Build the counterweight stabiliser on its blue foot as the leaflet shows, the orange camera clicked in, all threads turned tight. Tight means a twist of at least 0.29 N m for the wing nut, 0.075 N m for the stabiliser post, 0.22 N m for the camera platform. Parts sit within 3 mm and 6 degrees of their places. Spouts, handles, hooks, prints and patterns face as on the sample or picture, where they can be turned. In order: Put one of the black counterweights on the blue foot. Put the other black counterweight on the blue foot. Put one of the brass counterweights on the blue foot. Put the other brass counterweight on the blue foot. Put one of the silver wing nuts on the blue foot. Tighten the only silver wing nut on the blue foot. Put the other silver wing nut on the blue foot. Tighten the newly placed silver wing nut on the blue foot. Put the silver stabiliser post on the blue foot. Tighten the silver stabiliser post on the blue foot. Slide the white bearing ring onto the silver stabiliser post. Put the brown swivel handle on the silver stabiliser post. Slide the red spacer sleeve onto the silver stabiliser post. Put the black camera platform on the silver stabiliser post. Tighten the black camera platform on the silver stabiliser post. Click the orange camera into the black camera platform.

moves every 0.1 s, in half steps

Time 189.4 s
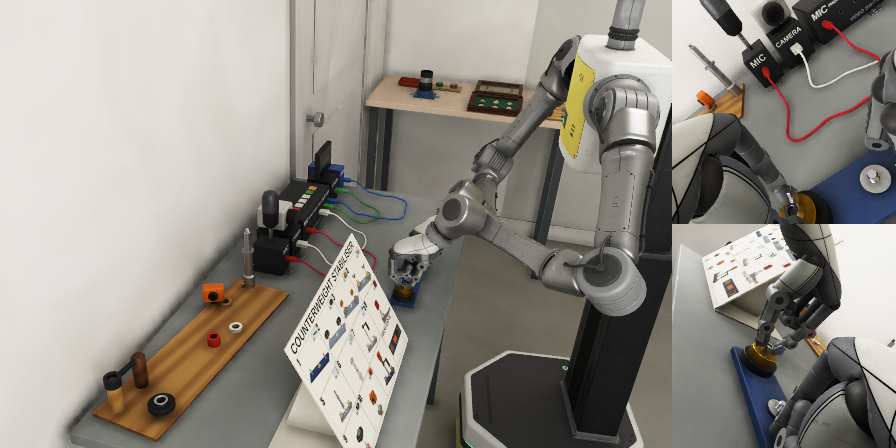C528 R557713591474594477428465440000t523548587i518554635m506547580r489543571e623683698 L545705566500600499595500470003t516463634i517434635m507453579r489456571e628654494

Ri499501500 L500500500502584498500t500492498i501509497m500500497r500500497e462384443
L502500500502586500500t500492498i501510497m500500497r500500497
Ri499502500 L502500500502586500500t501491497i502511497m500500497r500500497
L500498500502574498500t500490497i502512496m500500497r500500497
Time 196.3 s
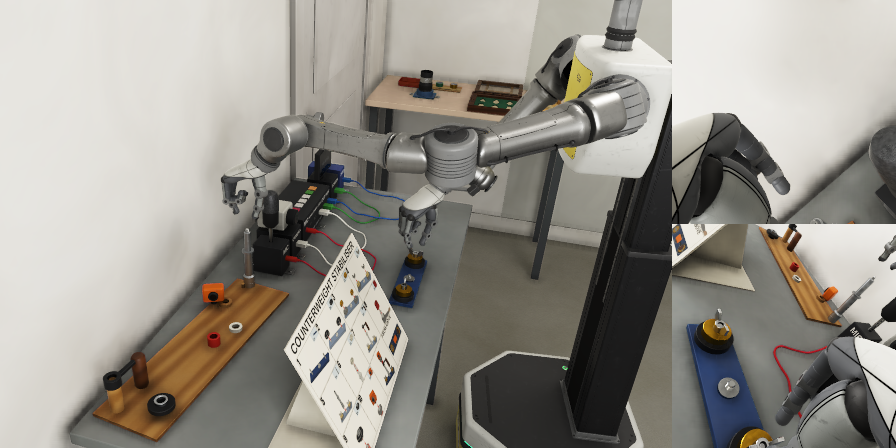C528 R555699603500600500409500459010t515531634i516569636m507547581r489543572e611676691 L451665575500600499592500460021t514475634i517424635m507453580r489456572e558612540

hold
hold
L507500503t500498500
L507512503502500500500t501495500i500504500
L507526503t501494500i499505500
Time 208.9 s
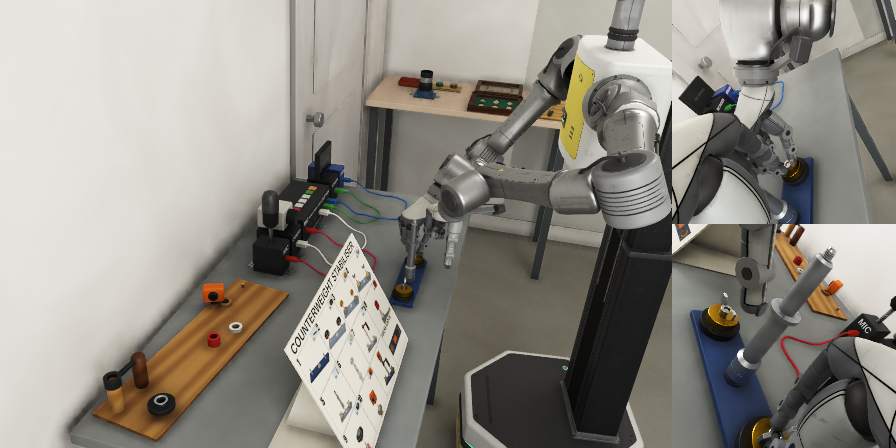C528 R555706603500600499409499459003t516536634i520561635m507548568r489547561e613678692 L566684570500600506520506402074t509510633i516388634m507453580r490457571e618601479

Rt502521493 L515560508502462502500
Rt502521493 L514562510502464502500
Rt502521493 L508564515503462504500
Rt502521493 L503566516503460504500
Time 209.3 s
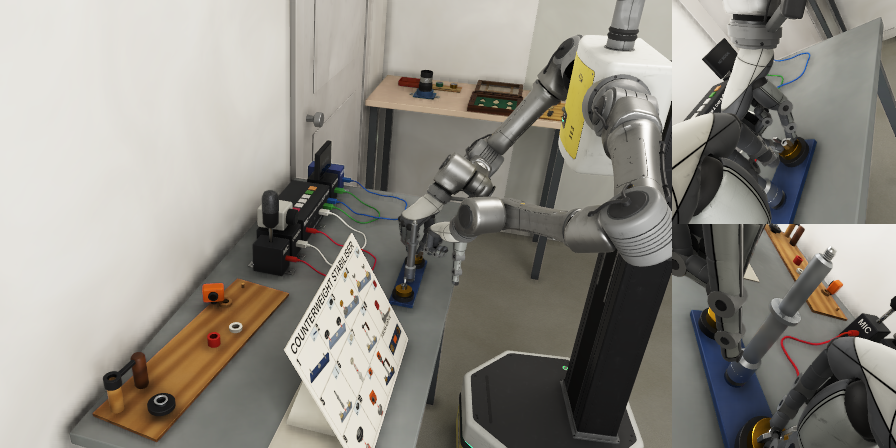C528 R555706603500600499409499459003t516536634i520561635m507548568r489547561e613678692 L568697572497600508545508411074t509511633i516388634m507453580r490457571e625616478

Rt502521493 L501562516503462504500
Rt502521493 L499556516501466504500
Rt502521493 L496542515500474502500
Rt502521493 L496530511500482502500
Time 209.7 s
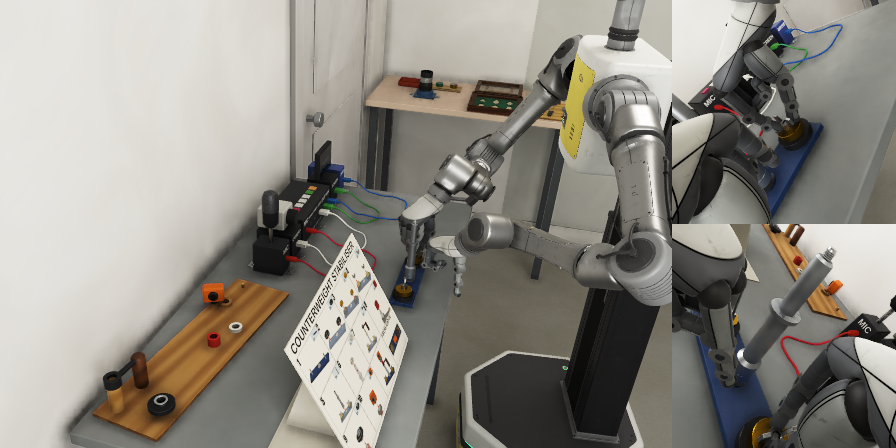C528 R555706603500600499409499459003t516536634i520561635m507548568r489547561e613678692 L568707575495599508563510423074t509511633i516388634m507453580r490457571e637640483

Rt502521493 L497516505498490502500
Rt502521493
Rt502521493
Rt502521493
Rt502521493
Rt502521493
Rt502521493 L500500502
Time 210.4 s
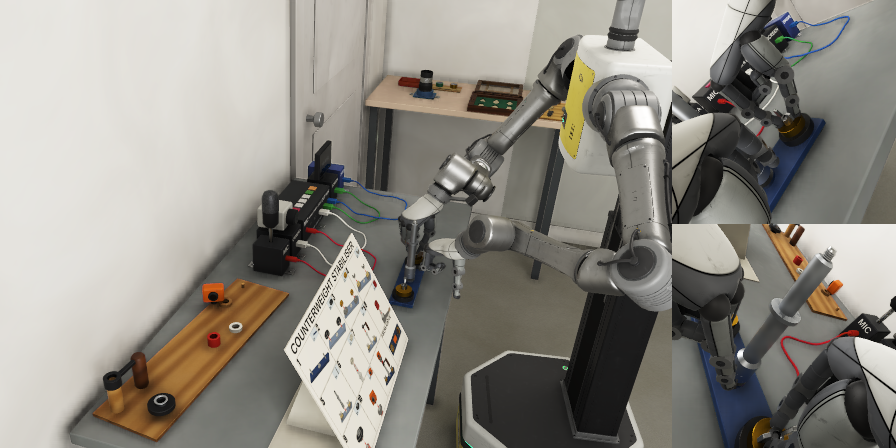C528 R555706603500600499409499459003t516536634i520561635m507548568r489547561e613678692 L567709575493600507565510425074t509511633i516388634m507453580r490457571e639644485

Rt502521493 L498502500
Rt502521493
Rt502521493
Rt502521493
Rt502521493
Rt502521493 L496498503
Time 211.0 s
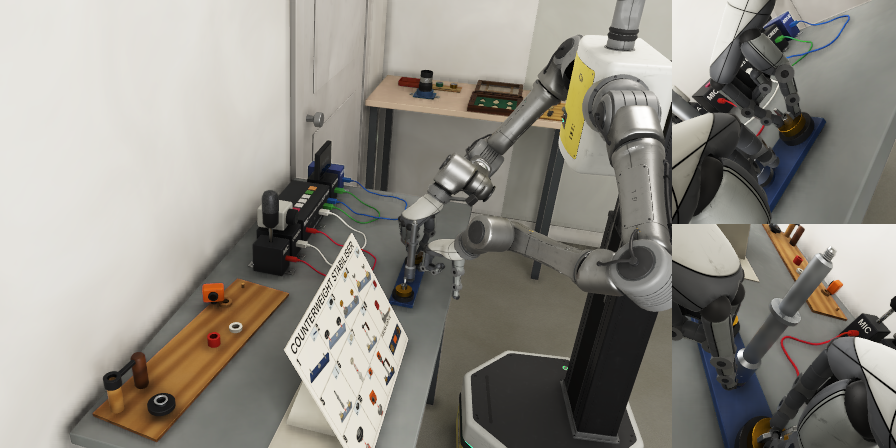C528 R555706603500600499409499459003t516536634i520561635m507548568r489547561e613678692 L567709575493600507565510424074t509511633i516388634m507453580r490457571e639644485

Rt502521493 L484498503
Rt502521493 L479500497
Rt502521493 L489500484
Rt502521493 L494500473
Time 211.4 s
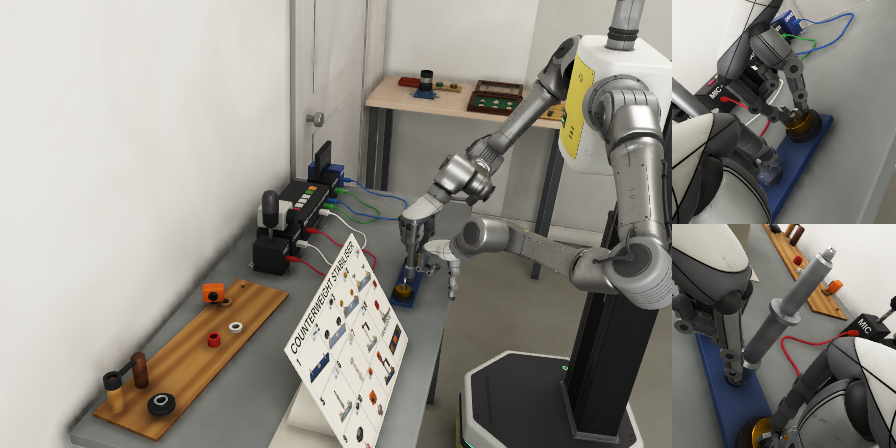C528 R555706603500600499409499459003t516536634i520561635m507548568r489547561e613678692 L564709574494600508564510424074t509511633i519388635m507453580r490457571e637643485

Rt502521493 L485500468500500500500
Rt502521493 L472500476i497500500
Rt502520493 L462500490i492499499
Rt502520493 L464502500i493492497
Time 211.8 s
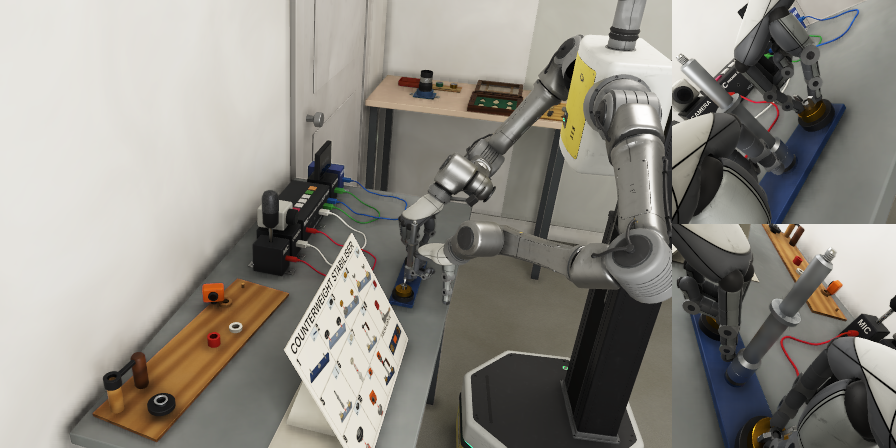C528 R555706603499600500409499459002t516536634i520561635m507548568r489547561e613678692 L560709570493599508564510424069t509511633i518398637m507453580r490457571e634638483

Rt502520493 L480502489i496487496
R504522501t502521493 L507500481i499487495
Rt502521493 L542498485i501495498
Rt502521493 L560498510i502500500
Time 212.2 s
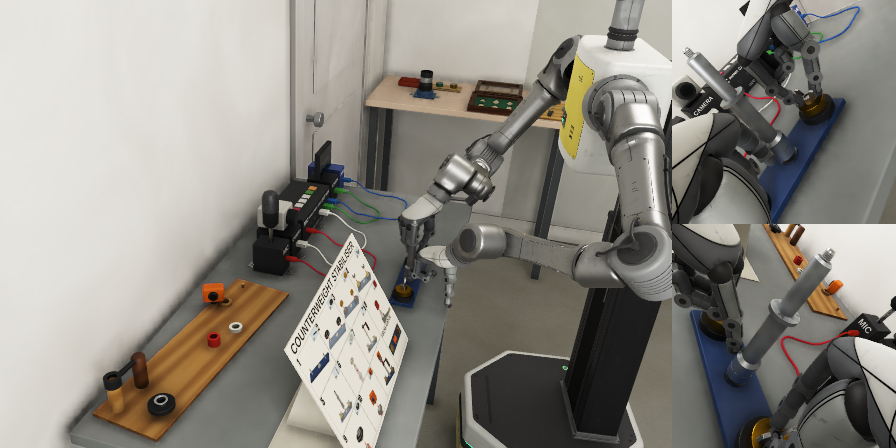C528 R555706603500600499409499459003t516536634i520561635m507548568r489547561e613678692 L563709567494600507564510424076t509511633i514385632m507453580r489457571e636636482

Rt502521493 L548500545i502503502
Rt502521493 L518500560
Rt502521493 L488500540i501502501
Rt502521493 L477500508
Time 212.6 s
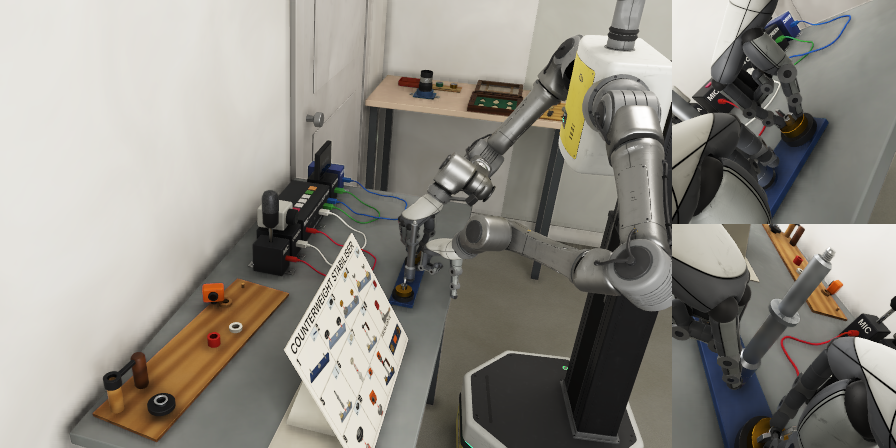C528 R555706603500600499409499459003t516536634i520561635m507548568r489547561e613678692 L565709576493600507565510424074t509510633i516388634m507453580r490457571e638645485

Rt502521493 L487500482
Rt502521493 L493498471
Rt502521493 L487498470
Rt502521493 L472498476
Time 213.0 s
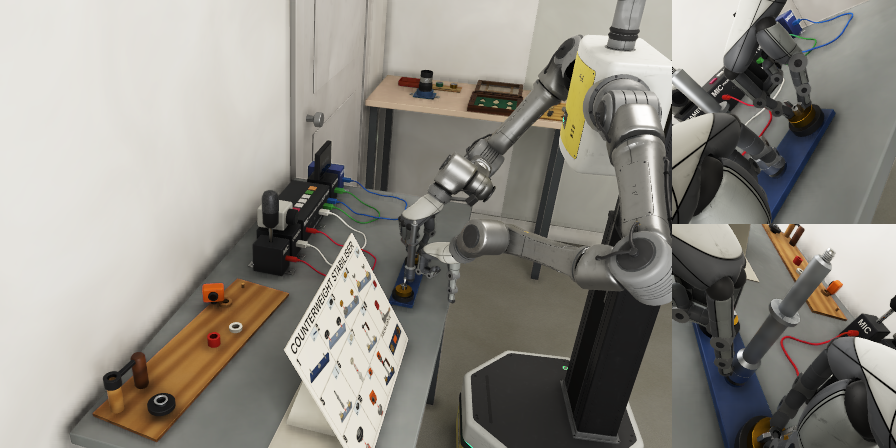C528 R555706603499600499409499459002t516536634i520561635m507548568r489547561e613678692 L564709572494599508564510424072t509510633i521392636m507453580r490457571e636640483

Rt502520493 L460500492i494496498
Rt502520493 L465502500i496491497
Rt502521493 L482500489i497486495
Rt502521493 L507498481i500486495
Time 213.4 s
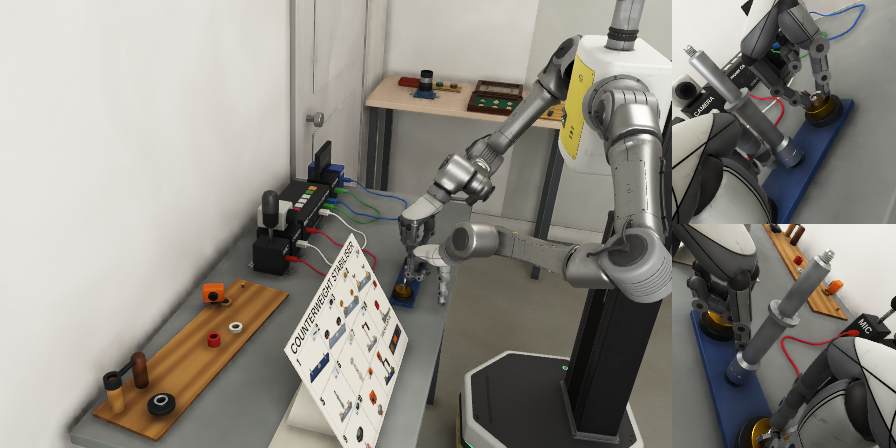C528 R555706603500600499409500459003t516536634i520561635m507548568r489547561e613678692 L558709568494600508565510424074t509511633i514387633m507453580r489457571e633638483

Rt502521493 L542498487i501495498
Rt502521493 L558500511i502502501
Rt502521493 L546500545i502504502
Rt502521493 L518500560
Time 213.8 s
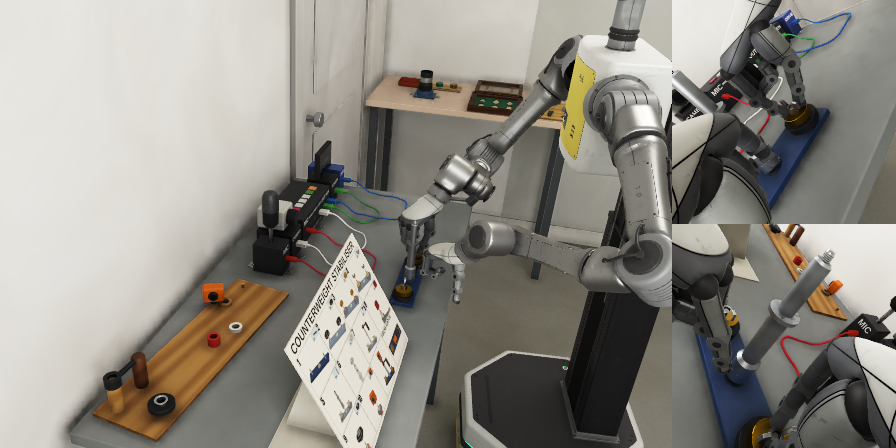C528 R555706603499600499409499459003t516536634i520561635m507548568r489547561e613678692 L566709571493599508565510424075t509510633i516386633m507453580r490457571e639640483

Rt502521493 L490500540
Rt502521493 L477498508
Rt502521493 L487498480
Rt502521493 L493498469
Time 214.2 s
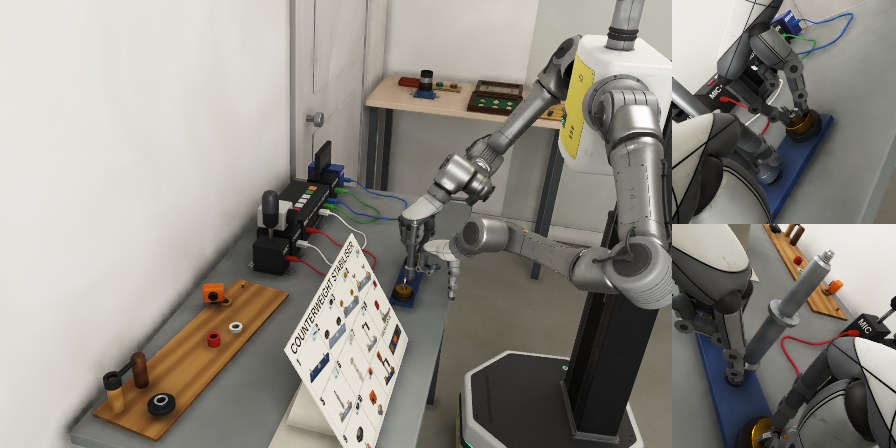C528 R555706603500600499409499459003t516536634i520561635m507548568r489547561e613678692 L564709574494600508564510424074t509510633i518387634m507453580r490457571e637643485

Rt502521493 L485500470
Rt502521493 L470500477i497500500
Rt502520493 L462502492
Rt502520493 L462504500i495492497
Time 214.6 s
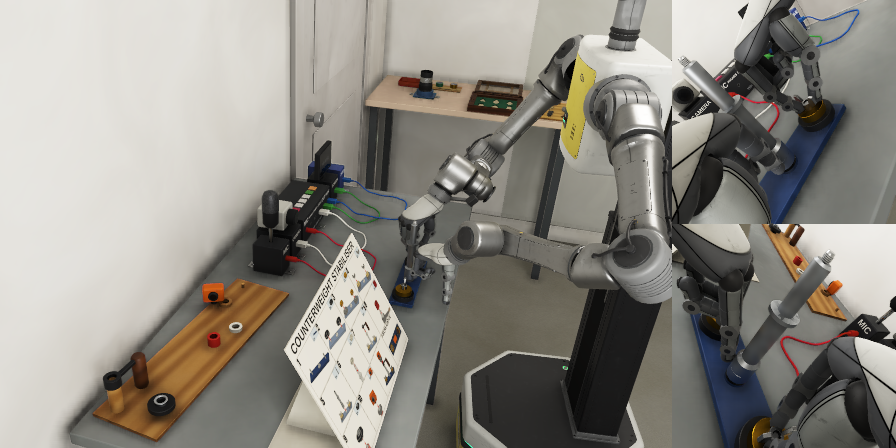C528 R555706603499600500409499459003t516536634i520561635m507548568r489547561e613678692 L559709570493599508564510424067t509510633i518400638m507453580r490457571e634638483

R504524501t502521493 L472502492i495487495
Rt502521493 L483500484i497484494
R504522501t502521493 L494498487i499491497
R504520501t502521493 Li502497499
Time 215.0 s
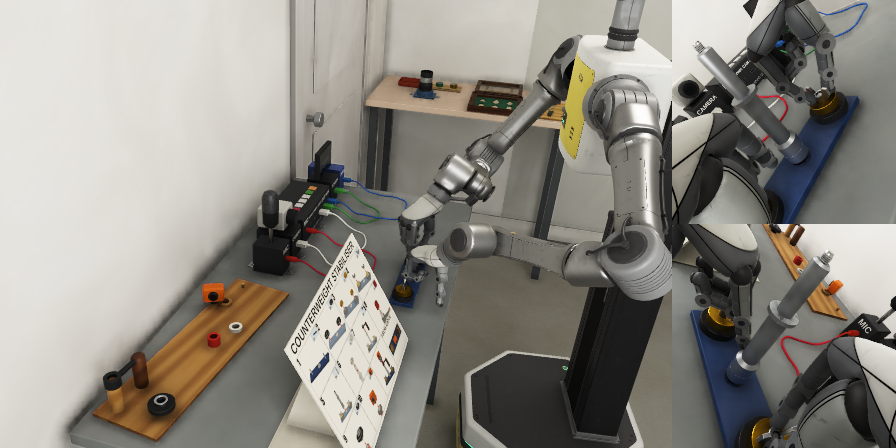C528 R555706603500600499409499459003t516536634i520561635m507548568r489547561e613678692 L556709568494600508564510424075t509511633i514386633m507453580r489457571e632637483

Rt502521493 Li502500500
Rt502521493
Rt502521493
Rt502521493
Rt502521493
Rt502521493
Rt502521493
Rt502521493
Rt502521493
Rt502521493
Rt502521493
Rt502521493
Rt502521493
Rt502521493
Rt502521493
Rt502521493
Rt502521493
Rt502521493
Rt502521493
Rt502521493
Rt502521493
Rt502521493
Rt502521493
Rt502521493
Rt502521493
Rt502521493
Rt502521493
Rt502521493
Rt502521493 L506498501
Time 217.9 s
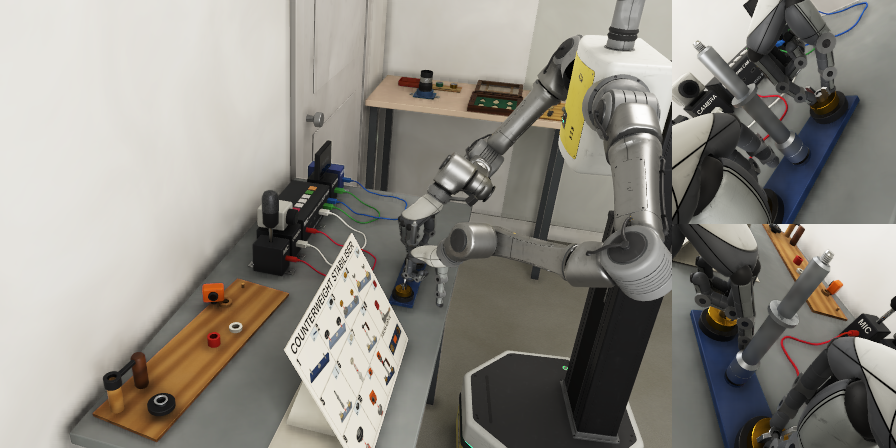C528 R555706603500600499409499459003t516536634i520561635m507548568r489547561e613678692 L556709567494600508565510424074t509510633i516388634m507453580r489457571e632637483

Rt502521493 L536498498
Rt502521493 L563500502
Rt502521493 L557500529
Rt502521493 L531500556
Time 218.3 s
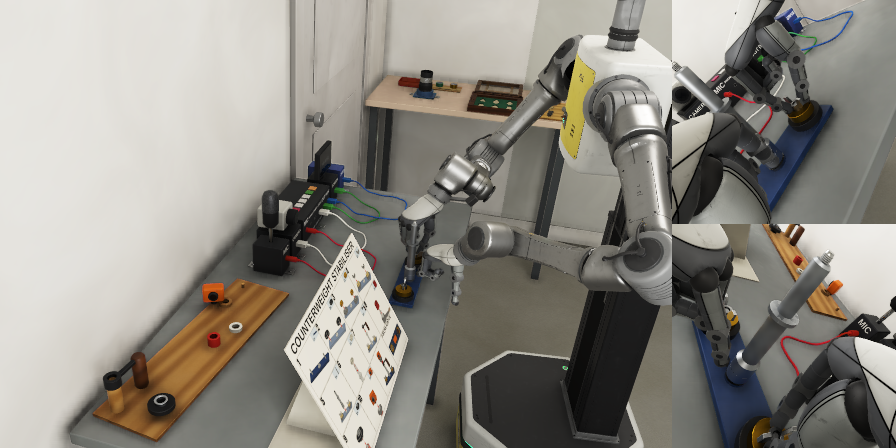C528 R555706603499600500409499459003t516536634i520561635m507548568r489547561e613678692 L566709571493599508565510424074t509510633i516388634m507453580r490457571e639639482

Rt502521493 L498500547
R504522501t502521493 L477500518
Rt502521493 L480498489
Rt502521493 L493498471
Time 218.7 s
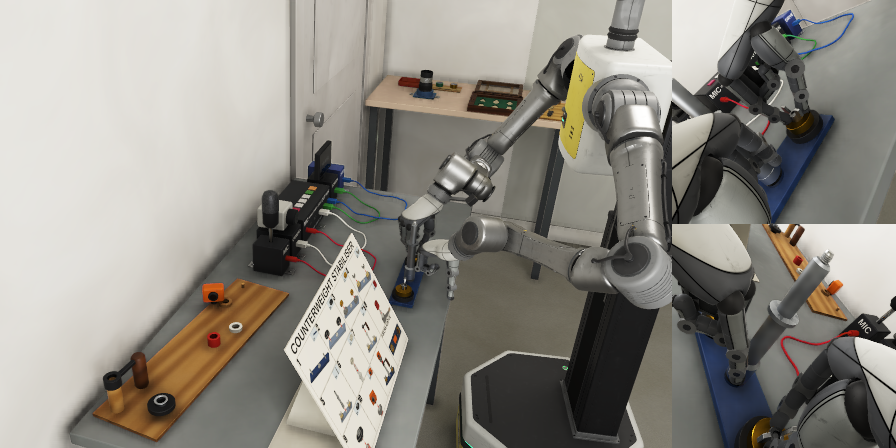C528 R555706603500600499409499459003t516536634i520561635m507548568r489547561e613678692 L564709574494600508564510424074t509510633i520388634m507453580r490457571e636643485

Rt502521493 L488500465
Rt502521493 L473500470
Rt502520493 L461500486i492498499
R504524501t502520493 L462500502i495493497
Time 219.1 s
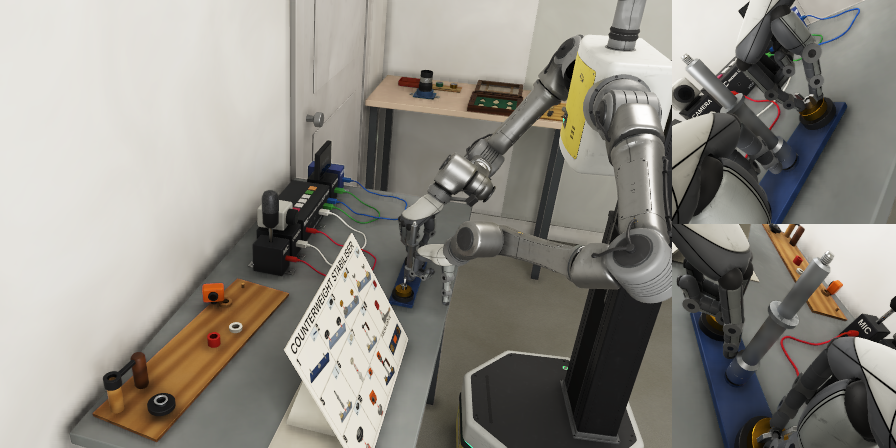C528 R555706603499600500409499459003t516536634i520561635m507548568r489547561e613678692 L559709569494599508564510424070t509510633i515395636m507453580r490457571e634638483

Rt502521493 L477500494i498490496
Rt502521493 L498498478i501492497
R504522501t502521493 L533498480i502495498
Rt502521493 L559500501i502497499
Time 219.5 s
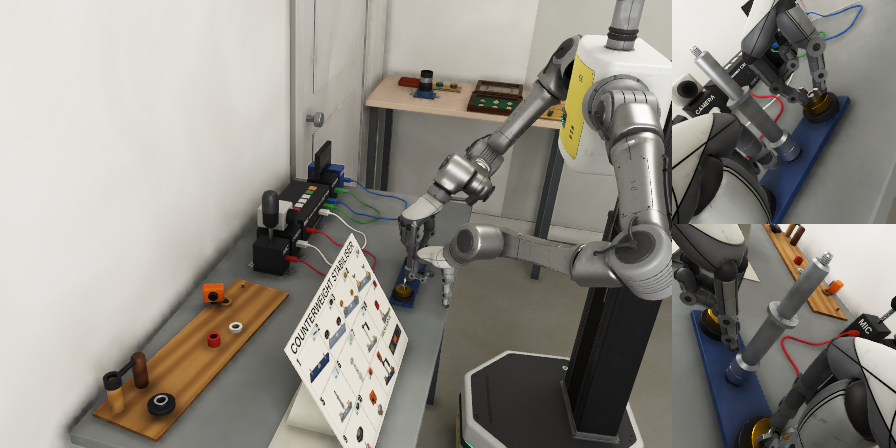C528 R555706603500600499409500459003t516536634i520560635m507548568r489547561e613678692 L561709567494600508564510424073t509511633i515390635m507453580r489457571e635636482

Rt502521493 L552500536
Rt502521493 L528500560i501497499
Rt502521493 L496500549
Rt502521493 L479500518i500496499
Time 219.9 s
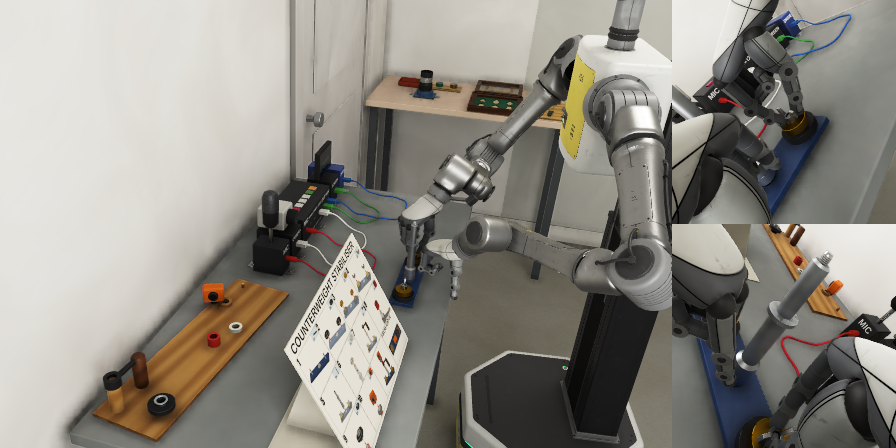C528 R555706603500600499409499459003t516536634i520560635m507548568r489547561e613678692 L565709575493600507565510424072t509511633i517391635m507453580r489457571e638644485

Rt502521493 L482498487
Rt502521493 L493498471
Rt502521493 L487498468i497497499
Rt502521493 L473498472
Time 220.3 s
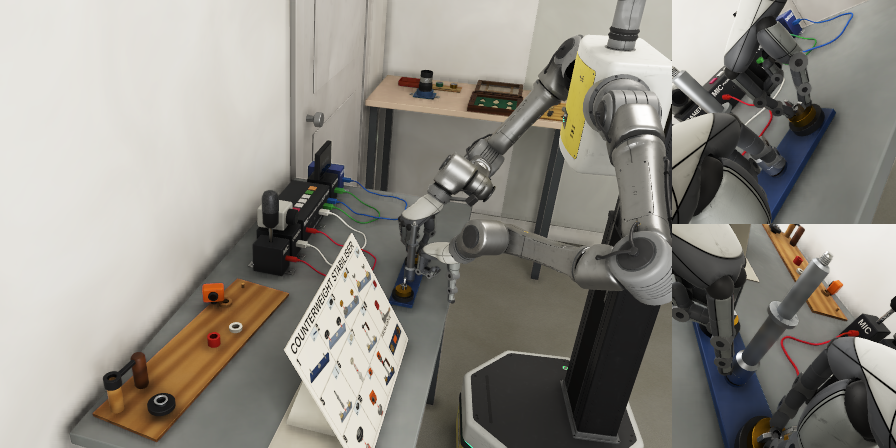C528 R555706603499600499409499459002t516536634i520561635m507548568r489547561e613678692 L563709570494599508564510424071t509511633i520394636m507453580r489457571e636640483

Rt502521493 L462500488i494494497
Rt502521493 L464502504i496491496
Rt502521493 L479500495i498488496
Rt502521493 L498498478i500488496
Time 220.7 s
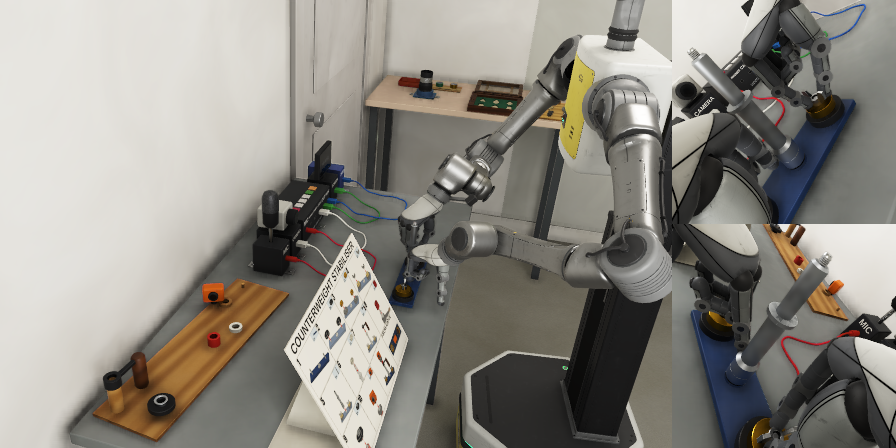C528 R555706603500600499409500458003t516536634i520560635m507548568r489547561e613678692 L557709568494600508564510424074t509511633i514387634m507453580r489457571e632638483

Rt502521493 L531498481i501494498
R504520501t502521493 L557500501i502502501
Rt502521493 L552500536
Rt502521493 L530500560
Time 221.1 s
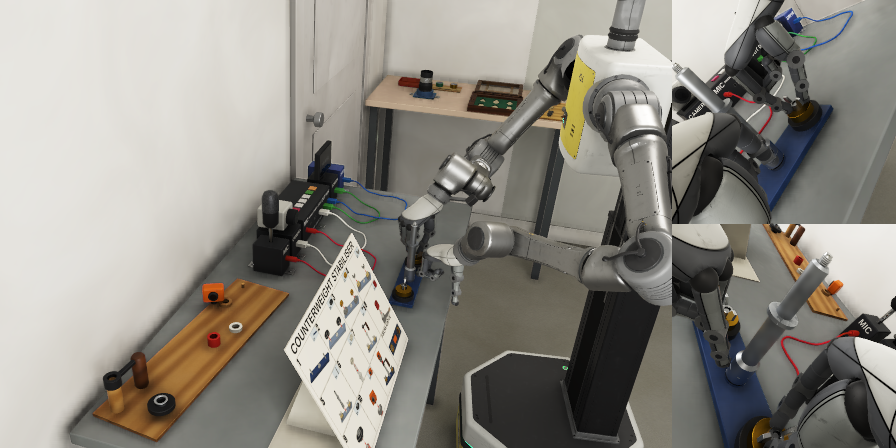C528 R555706603500600499409499459002t516536634i520561635m507548568r489547561e613678692 L566709571493599508565510424074t509510633i516387634m507453580r489457571e639639482

Rt502521493 L498498547
R505522503t502521493 L477500518i500501500
Rt502521493 L480500487
Rt502521493 L493500471
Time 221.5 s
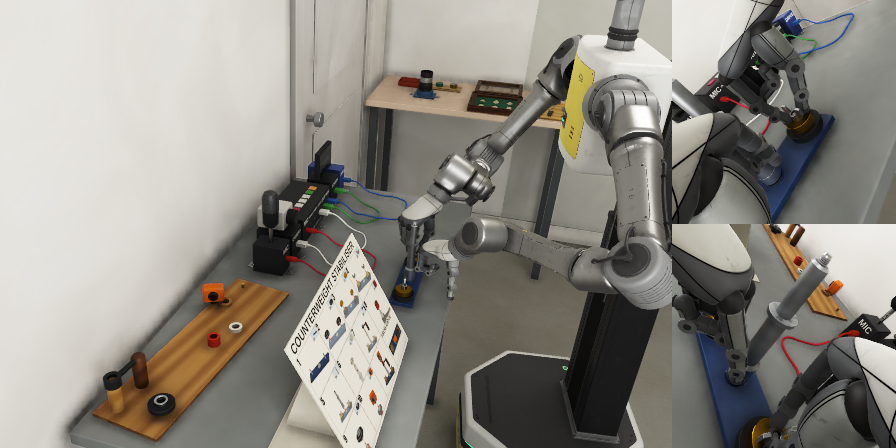C528 R555706603500600499409499459002t516536634i520561635m507548568r489547561e613678692 L564709574494600508564510424074t509510633i520388634m507453580r489457571e636643485

Rt502521493 L488498465
R504522501t502520493 L473498472
Rt502520493 L462500488i493497499
Rt502520493 L462502504i496493497
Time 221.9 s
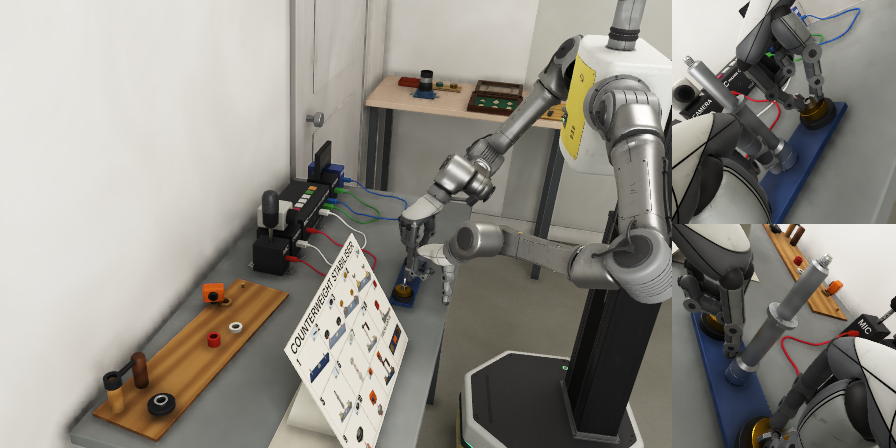C528 R555706603499600500409499459002t516536634i520561635m507548568r489547561e613678692 L560709569493599508564510424070t509510633i516396636m507453580r490457571e634638483

Rt502521493 L471500497i498489496
Rt502521493 L483498482i500490496
Rt502521493 L493498483i501496499
Rt502521493 Li502501501
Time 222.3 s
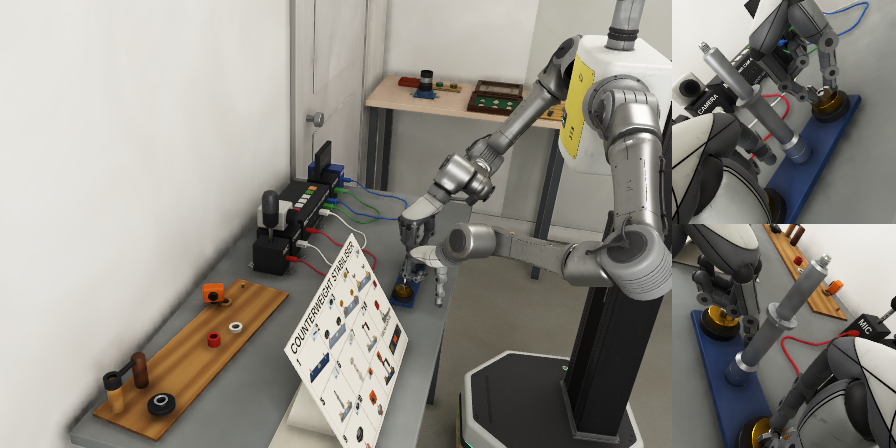C528 R555706603500600499409499459002t516536634i520560635m507548568r489547561e613678692 L555709567494600508564510424076t509511633i515384632m507453580r489457571e632637483

Rt502521493 Li502503502
Rt502521493
Rt502521493
Rt502521493
Rt502521493
Rt502521493
Rt502521493
Rt502521493
Rt502521493
Rt502521493
Rt502521493
Rt502521493 L500494500t501495501i500507502
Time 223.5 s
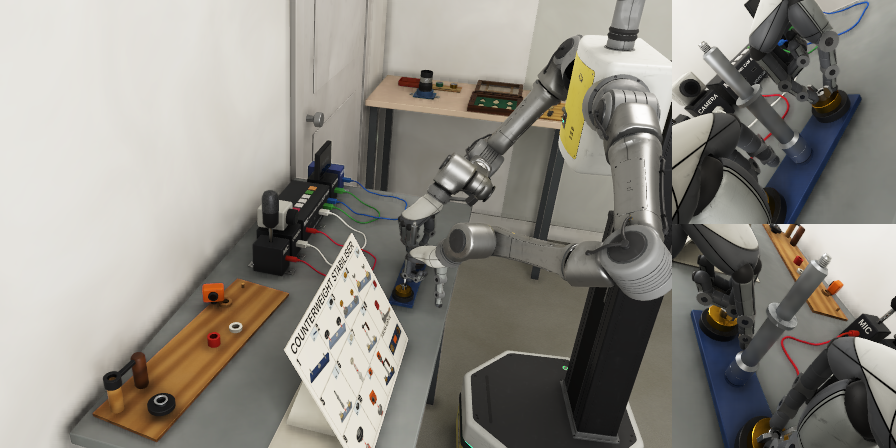C528 R555706603500600499409499459002t516536634i520560635m507548568r489547561e613678692 L555709567494600508565510424074t509510633i516387634m507453580r490457571e632637483

Rt502521493 L500478500t501492501i500511501
Rt502521493 L500456500t502489501i500512501
Rt502521493 L500424502t502490500i500510500
Rt502521493 L500400502t502490500i500510500
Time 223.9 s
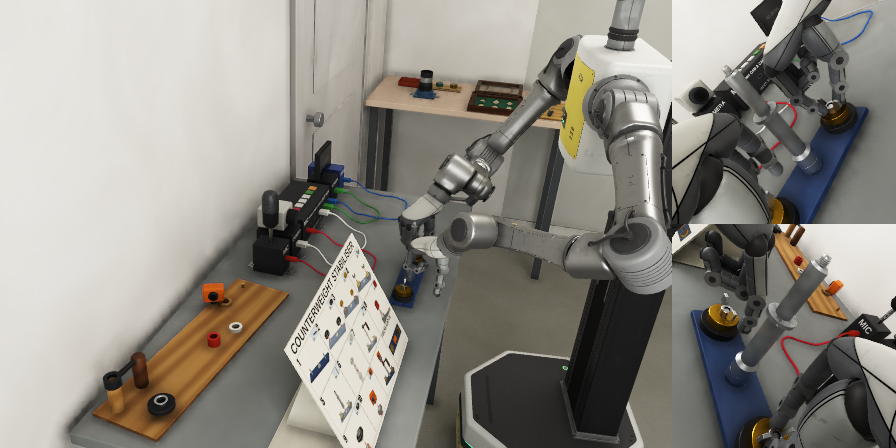C528 R555706603500600499409499459002t516536634i520560635m507548568r489547561e613678692 L555700567493599508565510424055t511498634i516401636m507453580r489457571e630630480

Rt502521493 L500388500500504500500t502490500i500511500
Rt502521493 L496392501500510498500t502490500i500511500
Rt502521493 L486410500500522498500t502489500i500510500
Rt502521493 L478428502498532498500t502490500i500510500
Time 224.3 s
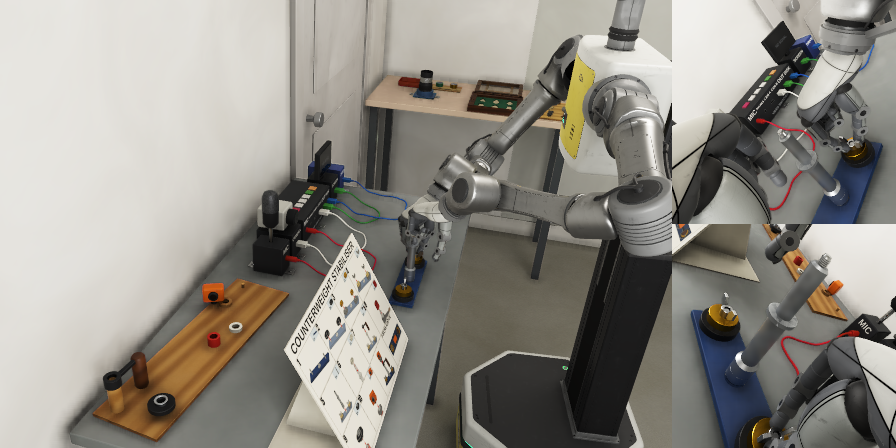C528 R555706603499600499409499459002t516536634i520561635m507548568r489547561e613678692 L554679567494600508558509419035t513486634i516415636m507453580r489457571e625608477

Rt502521493 L476438502498538498500t502491500i500511500
Rt502521493 L479444507498538498500t501493500i500511500
Rt502521493 L482450513498540498500t501493500i500506500
Rt502521493 L485454519498540498500t502492500i500504500
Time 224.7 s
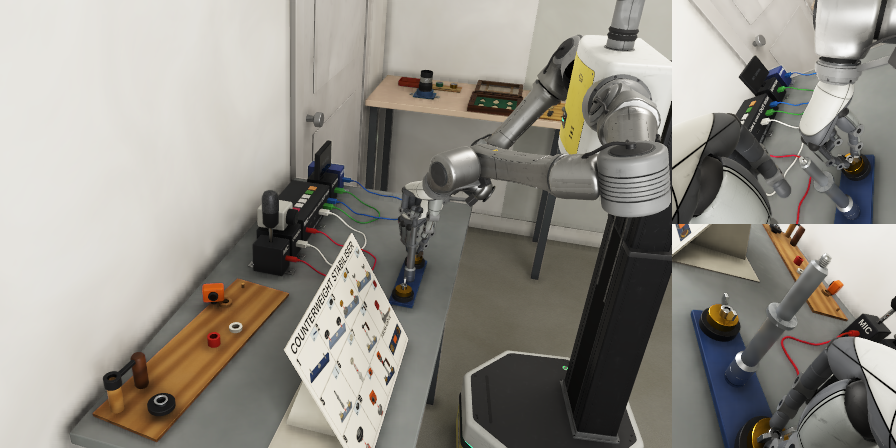C528 R555706603500600499409499459002t516536634i520561635m507548568r489547561e613678692 L550667568497600507535507406019t514476634i516428636m507453580r489457571e617596480

Rt502521493 L490458524498540498500t500499500i500505499
Rt502521493 L494464525498540498500t500495499i501510498m500500498r500500498
Rt502521493 L494470527498540498500t500499500i500501500m499500500r499500500
Rt502521493 L495476529498538498500i500499500m500500501
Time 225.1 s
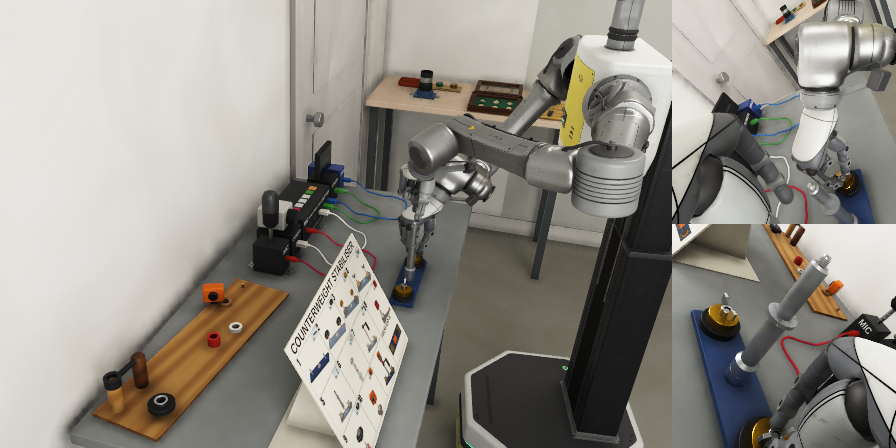C528 R555706603500600499409499459002t516536634i520560635m507548568r489547561e613678692 L548659573499600506506506400010t515470634i517435635m507453579r489457570e608599483

Rt502521493 L497482531498538498500t500494499i500503499m500500499r500499500
Rt502521493 L501488530496538499500t500498500i499497500m500500501r501500501
Rt502521493 L503496530496538499500
Rt502521493 L503502530498538500500m500500501
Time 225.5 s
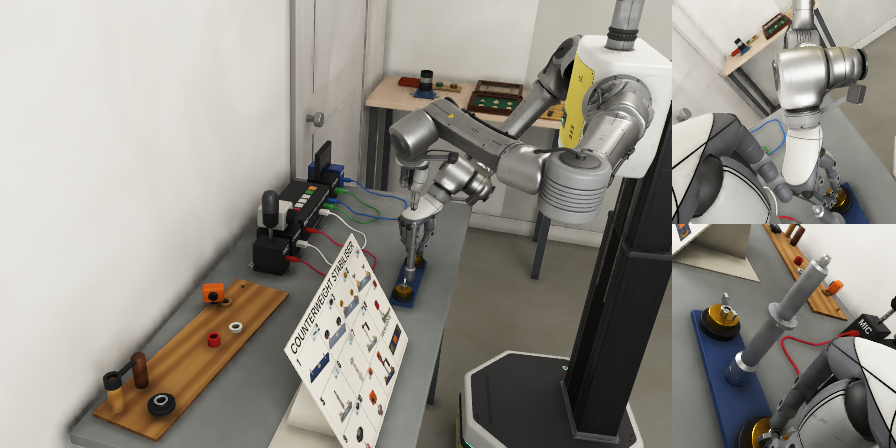C528 R555706603500600499409499459002t516536634i520560635m507548568r489547561e613678692 L548657578501600504482504402009t516468634i517433635m507453580r489457571e597605489

Rt502521493 L504510528498538500500
Rt502521493 L506520523496540501500
Rt502521493 L505530519496540501500
Rt502521493 L507536515498538500500
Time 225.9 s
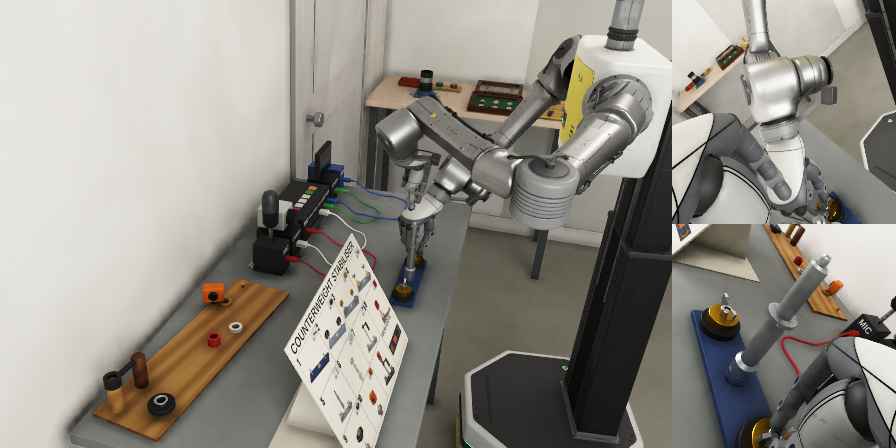C528 R555706603500600499409499459002t516536634i520560635m507548568r489547561e613678692 L549661584501600502451502413011t515469634i516430635m507453581r490457572e589611496

Rt502521493 L506540509498534500500
Rt502521493 L505540503498528502500
Rt502521493 L504532499498522502500
Rt502521493 L504524499498514500500
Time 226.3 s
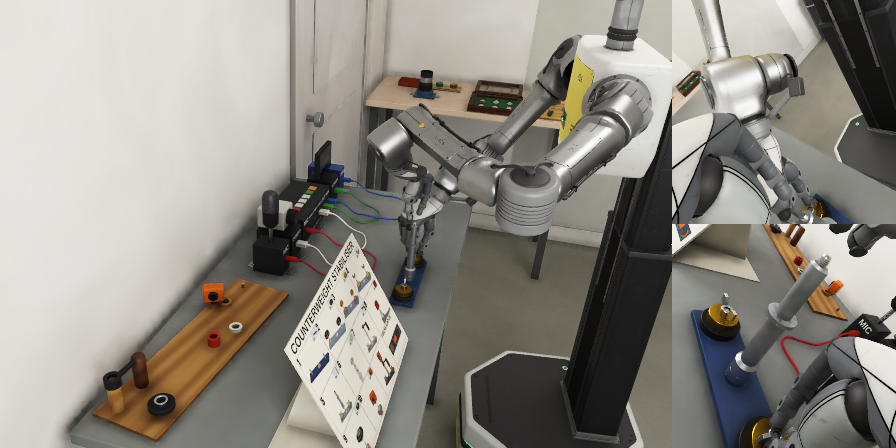C528 R555706603500600499409499458002t516536634i520560635m507548568r489547561e613678692 L550669585500600501434501425011t515469634i516430635m507453581r490457572e585617501

Rt502521493
Rt502521493
Rt502521493
Rt502521493
Rt502521493 L500504500t500499500i500500501
